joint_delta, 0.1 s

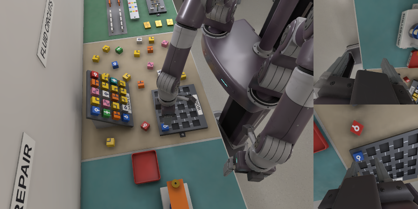R joints -39 37 20 89 0 33 55, 396 80 75, 1 1 -100, -29 -96 -1, 50. L joints 46 8 20 121 0 32 19, 266 401 167, -1 -1 -100, 91 -42 0, 94. Torso joints 752. Base. Camera 572 498 868, -17 -52 -84, -94 34 -2

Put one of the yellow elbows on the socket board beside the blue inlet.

R525409550620499427640505 L500500500500500500500500 B500500500
